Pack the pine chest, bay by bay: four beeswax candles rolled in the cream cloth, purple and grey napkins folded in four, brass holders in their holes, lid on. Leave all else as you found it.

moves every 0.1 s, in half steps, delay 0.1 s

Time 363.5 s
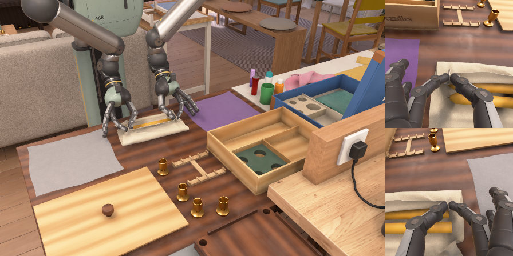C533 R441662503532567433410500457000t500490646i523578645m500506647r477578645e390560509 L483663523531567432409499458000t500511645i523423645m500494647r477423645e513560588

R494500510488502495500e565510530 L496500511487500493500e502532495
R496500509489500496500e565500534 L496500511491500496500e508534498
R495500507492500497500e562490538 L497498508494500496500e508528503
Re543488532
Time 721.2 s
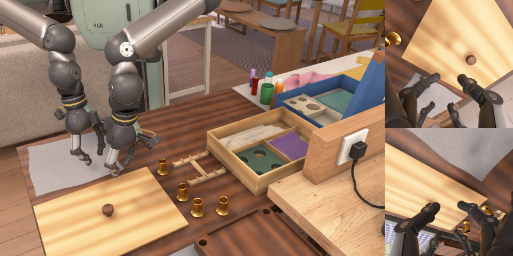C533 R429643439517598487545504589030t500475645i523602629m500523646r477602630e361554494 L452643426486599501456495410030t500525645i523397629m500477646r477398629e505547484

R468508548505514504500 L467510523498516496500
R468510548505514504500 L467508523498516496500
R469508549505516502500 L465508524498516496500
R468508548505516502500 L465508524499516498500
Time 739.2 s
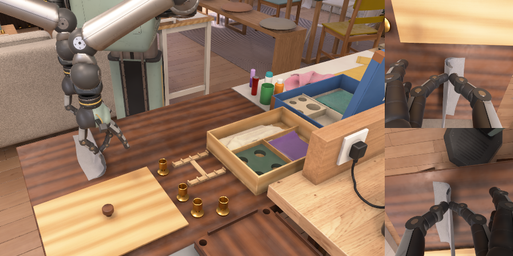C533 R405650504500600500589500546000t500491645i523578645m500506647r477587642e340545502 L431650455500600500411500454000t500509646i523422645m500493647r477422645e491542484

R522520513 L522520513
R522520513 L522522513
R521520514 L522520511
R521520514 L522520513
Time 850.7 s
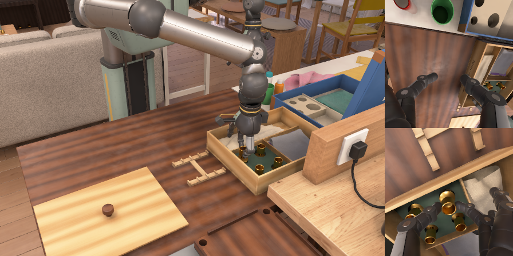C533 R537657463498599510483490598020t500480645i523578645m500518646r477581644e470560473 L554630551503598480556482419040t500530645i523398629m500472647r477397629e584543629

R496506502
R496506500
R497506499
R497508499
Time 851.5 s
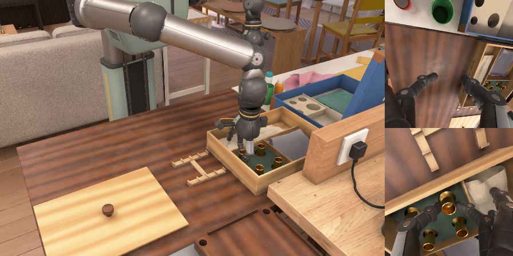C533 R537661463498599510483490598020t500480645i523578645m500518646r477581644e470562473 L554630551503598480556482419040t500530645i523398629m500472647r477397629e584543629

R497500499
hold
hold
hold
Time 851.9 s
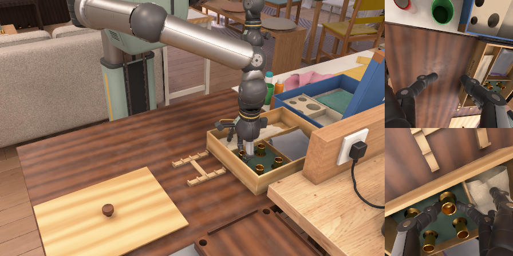C533 R537662463498599510483490598020t500480645i523578645m500518646r477581644e471563473 L554630551503598480556482419040t500530645i523398629m500472647r477397629e584543629

R496500502t500505499m500493498
Rt500499500m500499500
Rm500501500
hold
Rt500499500m500501500
Rt500499500i500502499m500502500r500501499
Rt500495500i500503499m500506500r500503499
Rt500492500i500513493m500507500r500512493
Rt500494500i500517490r500513492
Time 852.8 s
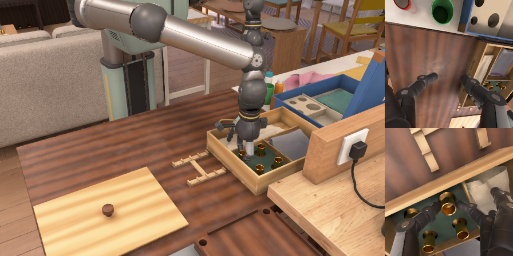C533 R537662463498599510483490598029t500476645i523580644m500522646r477583643e471563473 L554630551503598480556482419040t500530645i523398629m500472647r477397629e584543629

Ri500516490r500513490
Rt500499500i500513491r500511491
Ri500508494r500508493
Ri500505496r500506495
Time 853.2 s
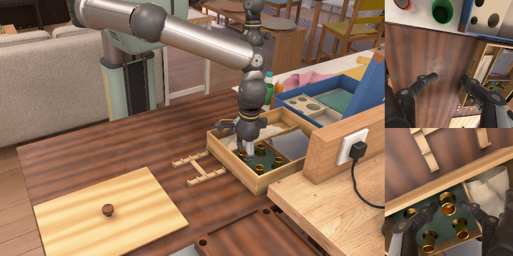C533 R537662463498599510483490598038t500471645i523599632m500527647r477598633e471563473 L554630551503598480556482419040t500530645i523398629m500472647r477397629e584543629

hold
hold
Ri500501499
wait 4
R496498500
hold
R497498499
hold
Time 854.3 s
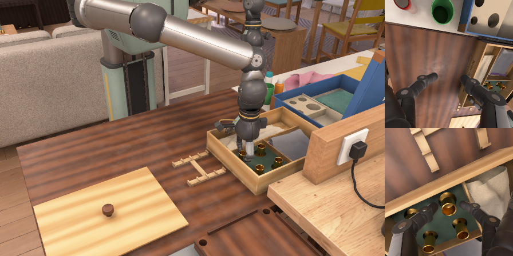C533 R537662463498599510483490598038t500471645i523603629m500527647r477602629e470563473 L554630551503598480556482419040t500530645i523398629m500472647r477397629e584543629

hold
R496494500
R496486500
R496470500
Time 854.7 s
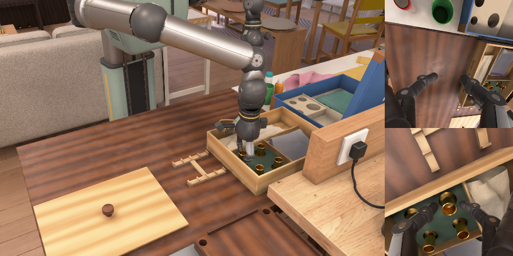C533 R537662463498599510483490598038t500471645i523603629m500527647r477602629e470563473 L554630551503598480556482419040t500530645i523398629m500472647r477397629e584543629

R490452498
R470438489
R447436475
R424454460499500498500
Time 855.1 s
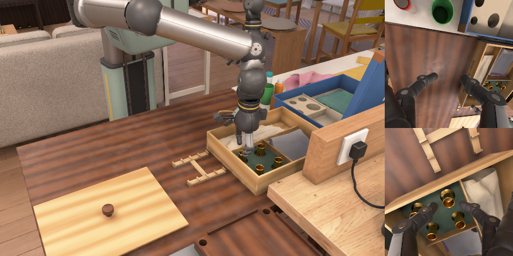C533 R535652461498600510483490598038t500471645i523603629m500527647r477602629e467557471 L554630551502598480556482419040t500530645i523398629m500472647r477397629e584543629

R409478454498500496500e414472454
R402494449498500496500
R404498448495500496500
R401500447495500496500
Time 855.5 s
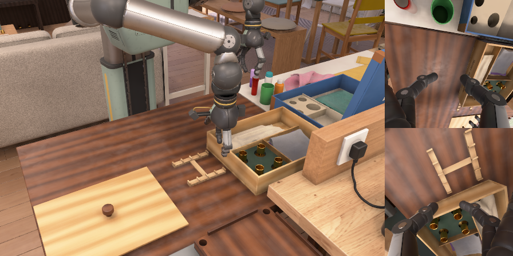C533 R517646451501600508483492598038t500471645i523603629m500527647r477602629e447550461 L554630551503598480556482419040t500530645i523398629m500472647r477397629e584543629

R401498447495500496500
R405500450495500496500
R402500449495500496500e411496489
R402500449495500496500
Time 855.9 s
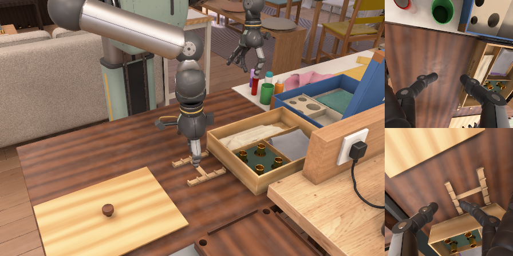C533 R496646440504600505482496598038t500471645i523603629m500527647r477602629e425549454 L554630551503598480556482419040t500530645i523398629m500472647r477397629e584543629

R405500450495500496500
R404500448495500496500
R407500449495500496500
R407502449495502496500e425524507
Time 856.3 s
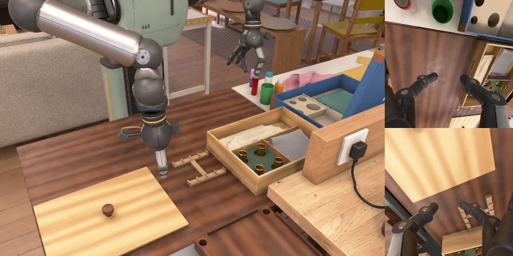C533 R475647428508600501482500598038t500471645i523603629m500527647r477602629e404550454 L554630551503598480556482419040t500530645i523398629m500472647r477397629e584543629

R407504449496502497500
R408516452497500499500
R420524458
R434524466
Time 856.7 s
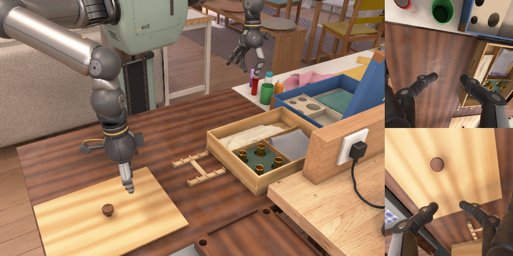C533 R455649417511599499483503598038t500471645i523603629m500527647r477602629e388555456 L553630551503598480556482419040t500530645i523398629m500472647r477397629e584543629

R452518475
R471510488e487516502
R487504496e491516500
hold
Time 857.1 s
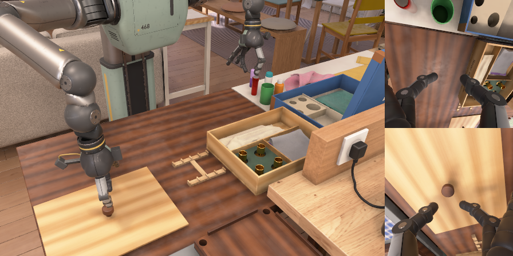C533 R444653410511599499482503598038t500471645i523603629m500527647r477602629e383559457 L554630551503598481556482419040t500530645i523398629m500472647r477397629e584543629

hold
hold
R499498503
hold
hold
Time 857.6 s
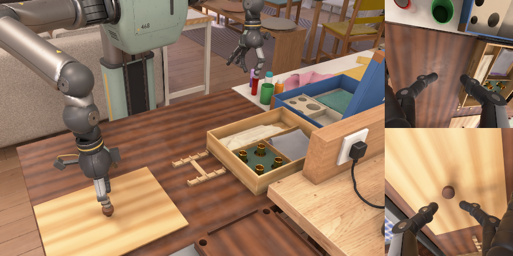C533 R443654410511599499483503598038t500471645i523603629m500527647r477602629e382560457 L554630551503598481556482419040t500530645i523398629m500472647r477397629e584543629

R501498502
R504498503
hold
hold
hold
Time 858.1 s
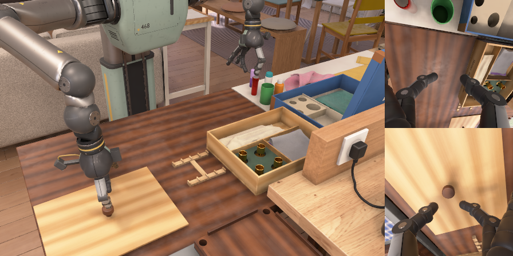C533 R444654410511599499483503598038t500471645i523603629m500527647r477602629e383560457 L554630551503598481556482419040t500530645i523398629m500472647r477397629e584543629

Rt500498501i500498501m500503501
Rt500486504i500492507m500514504
Rt500473504i500482512m500528503
Rt500461501i500476515m500540500
Rt500465498i500478512
Rt500476496m500522496
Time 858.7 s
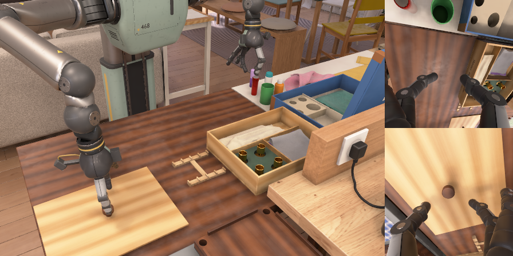C533 R444654410511599499483503598084t500450650i523587640m500552651r477602629e382560457 L554630551503598481556482419040t500530645i523398629m500472647r477397629e584543629

Rt500486496m500510497
Rt500492497
Rt500495498
Rt500501499i500496500m500497500
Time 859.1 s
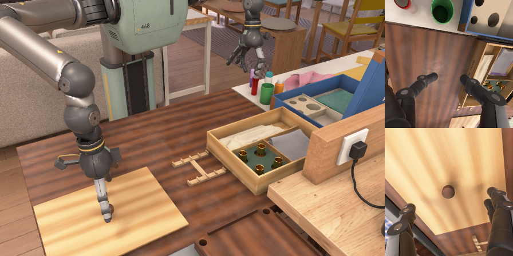C533 R444654410511599499483503598126t500427646i523575646m500573647r477602629e382560457 L554630551503598481556482419040t500530645i523398629m500472647r477397629e584543629

Rt500506499i500492500m500493500
R499498503t500509500i500490500m500490500
Rt500511500i500490500m500490500
Rt500510500i500490500m500490500
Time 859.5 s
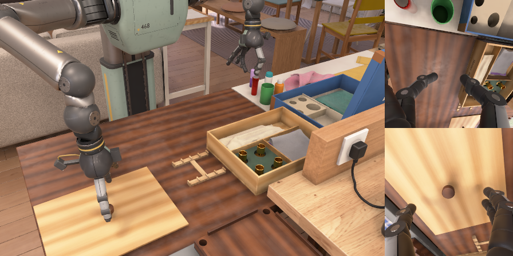C533 R444654410511599499483503598118t500431645i523567647m500566647r477602629e382560457 L554630551503598481556482419040t500530645i523398629m500472647r477397629e584543629

Rt500508500i500489500m500489500
Rt500506500i500489500m500489500
Rt500506500i500489500m500489500
Rt500506500i500489500m500489500
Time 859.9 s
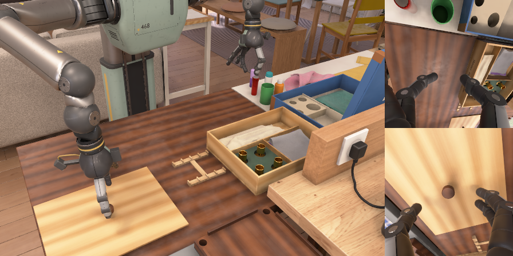C533 R444654410511599499483503598096t500441646i523554647m500554647r477602629e382560457 L554630551503598481556482419040t500530645i523398629m500472647r477397629e584543629

Rt500507499i500488500m500489500
Rt500508499i500488500m500489500
Rt500509499i500488500m500489500
Rt500510500i500495500m500495500
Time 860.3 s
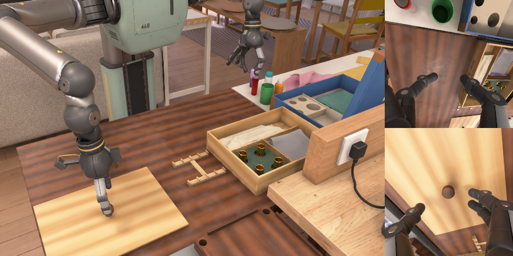C533 R444654410511599499483503598076t500448645i523541647m500541647r477602629e382560457 L554630551503598481556482419040t500530645i523398629m500472647r477397629e584543629

Rt500510500i500495500m500495500
Rt500510500i500497500m500496500
Rt500510500
Rt500502500i500497500
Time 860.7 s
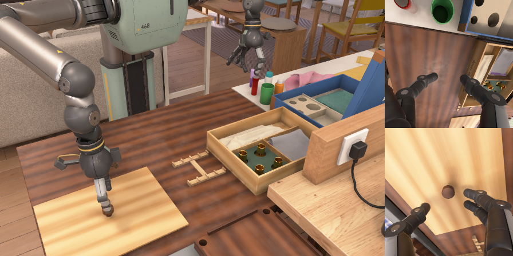C533 R444654410511599499483503598059t500458645i523534647m500534647r477602629e382560457 L554630551503598481556482419040t500530645i523398629m500472647r477397629e584543629

Rt500508499i500492499m500492499r500497503
Rt500502500i500499500m500500499r500501500
Ri500500499m500500499
Rt500502500i500503500m500503500
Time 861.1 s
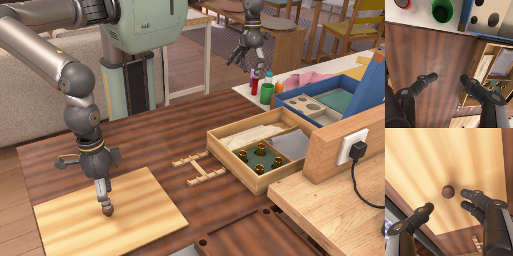C533 R444654410511599499483503598047t500464645i523529646m500529646r477602630e382560457 L554630551503598481556482419040t500530645i523398629m500472647r477397629e584543629

R499502503
R499506503
R499508503
R500508500
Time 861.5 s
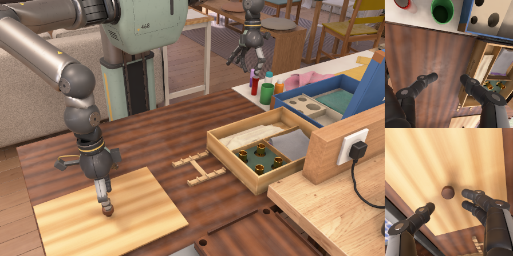C533 R443655410511599499483503598048t500466645i523531646m500531646r477601630e382560457 L554630551503598481556482419040t500530645i523398629m500472647r477397629e584543629

R500510500
R501510502
R499510503
R499510503
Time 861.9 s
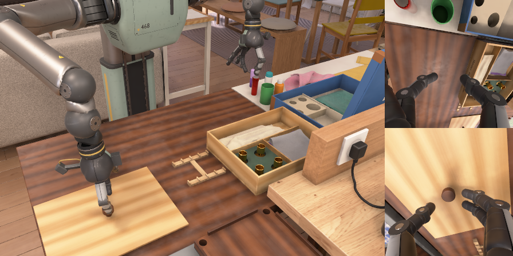C533 R444657410511599499483503598048t500466645i523531646m500531646r477601631e383561456 L554630551503598481556482419040t500530645i523398629m500472647r477397629e584543629

R499510503
R501510502
R501510502
R499512503
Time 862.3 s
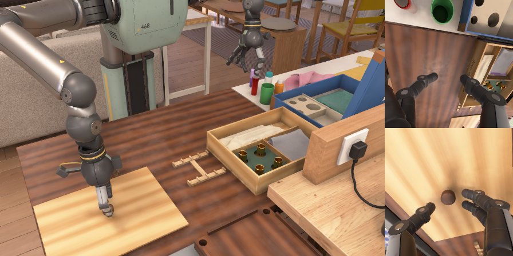C533 R444660410511599499483503598048t500466645i523531646m500531646r477601631e384562456 L554630551503598481556482419040t500530645i523398629m500472647r477397629e584543629

R499512503
R499510503
R501508502
R501506502
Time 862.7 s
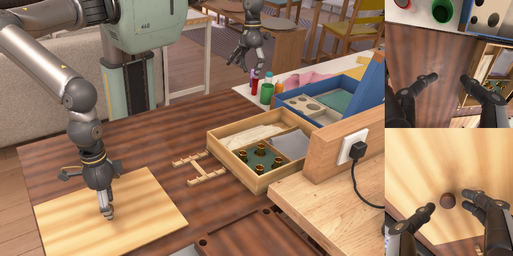C533 R444663410511599499483503598048t500466645i523531646m500531646r477601631e384563456 L554630551503598481556482419040t500530645i523398629m500472647r477397629e584543629

R499506503
hold
R499500503
hold
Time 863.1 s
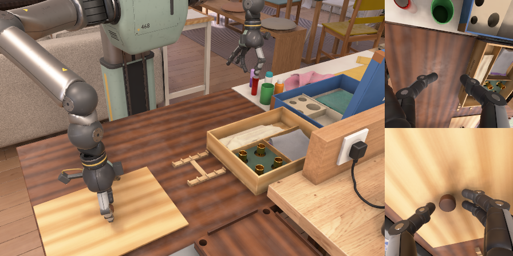C533 R444664410511599499483503598048t500466645i523531646m500531646r477601631e384564456 L554630551503598481556482419040t500530645i523398629m500472647r477397629e584543629

hold
Rt500503500i500497500m500497500
Rt500505500i500495500m500495500
hold
Rt500505500i500495500m500495500
Rt500505500i500496500m500495500
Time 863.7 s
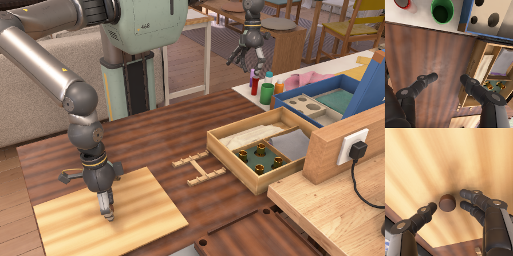C533 R444665410511599499483503598040t500470645i523527646m500527646r477601631e384564456 L554630551503598481556482419040t500530645i523398629m500472647r477397629e584543629

Rt500505500i500496500
Rt500505500i500496500m500495500
Rt500505500i500496500m500495500
Rt500505500i500496500
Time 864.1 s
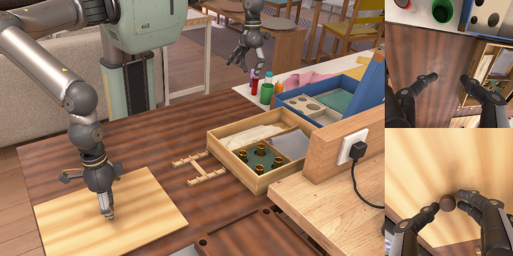C533 R444665410511599499483503598030t500475645i523523646m500522646r477601631e384564456 L554630551503598481556482419040t500530645i523398629m500472647r477397629e584543629

Rt500505500i500496500m500496500
Rt500499500i500496500m500496500
Rt500499500i500496500m500500501
Ri500496500
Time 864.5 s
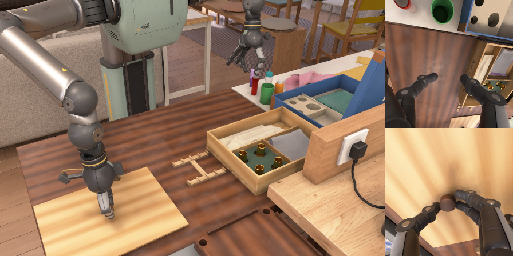C533 R444665410511599499483503598025t500477645i523518646m500519647r477601631e384564456 L554630551503598481556482419040t500530645i523398629m500472647r477397629e584543629

Ri500496501m500501500
Ri500496500
Ri500495500
Ri500494500
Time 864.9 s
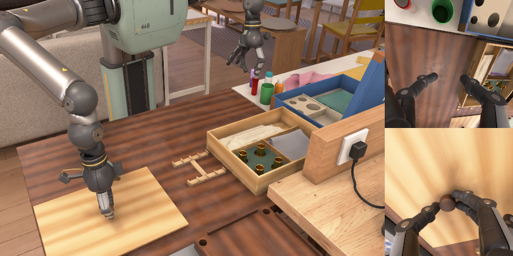C533 R444665410511599499483503598026t500476645i523514647m500520647r477601631e384564456 L554630551503598481556482419040t500530645i523398629m500472647r477397629e584543629

Rt500502499i500499499m500498499
Rt500508498i500495498m500493498r500499500
Rt500511496i500494496m500491497r500496504
Rt500512497i500492497r500493506
Rt500513496i500491497m500490497r500493505
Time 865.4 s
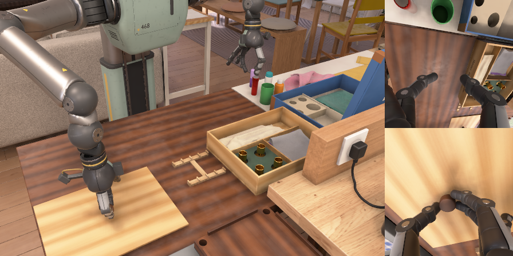C533 R444665410511599499483503598023t500478645i523512646m500518646r477598634e384564456 L554630551503598481556482419040t500530645i523398629m500472647r477397629e584543629

Rt500514495i500490496m500489496r500494505
Rt500516494i500489495m500487495r500495503
Rt500518493i500487494m500486495r500494504
Rt500520492i500486494m500484494
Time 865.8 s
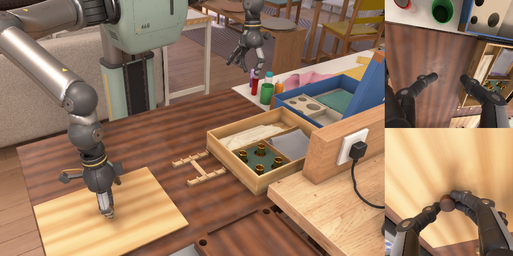C533 R444665410511599499483503598021t500478645i523511646m500517646r477590639e384564456 L554630551503598481556482419040t500530645i523398629m500472647r477397629e584543629

Rr500494503
Rr500496502
hold
Rr500496502
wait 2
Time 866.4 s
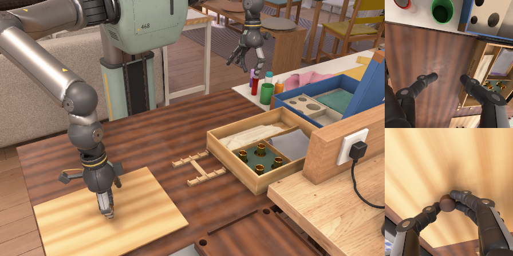C533 R444665410511599499483503598021t500478645i523511646m500517646r477584643e384564456 L554630551503598481556482419040t500530645i523398629m500472647r477397629e584543629

Rr500497501
R499494503
R499488503
R501482502r500499501
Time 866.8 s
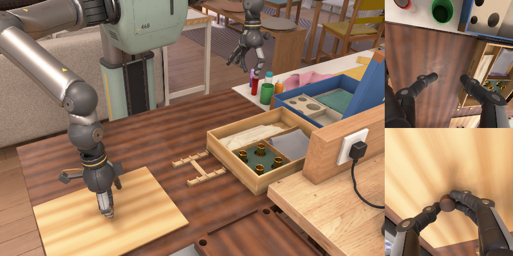C533 R443664410510599499483503598021t500479645i523511646m500517646r477579645e384564456 L554630551503598481556482419040t500530645i523398629m500472647r477397629e584543629

R501478502t500517493i500489495m500486495r500499501
R501474502t500514495i500491496m500488496r500498501
R502470504t500516493i500489495m500486495r500499500
R504470507t500518492i500487494m500485494
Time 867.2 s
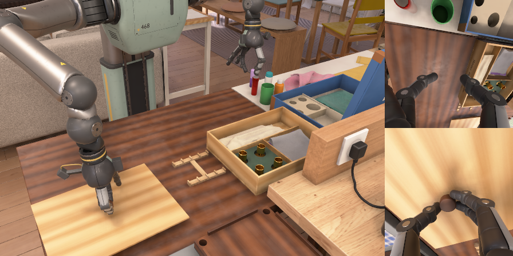C533 R444660410511599499483503598021t500479644i523511646m500518646r477577646e384563456 L554630551503598481556482419040t500530645i523398629m500472647r477397629e584543629

R506472508t500519492i500486494m500484494
R507474505
R507476505
R505478506
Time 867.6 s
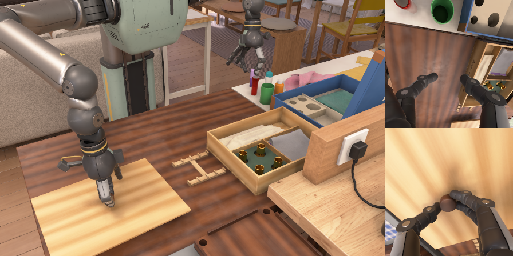C533 R445655411511599499483503598021t500479644i523511646m500518646r477578645e383561456 L554630551503598481556482419040t500530645i523398629m500472647r477397629e584543629

R504482507
R503488505
R502492504
R501494502
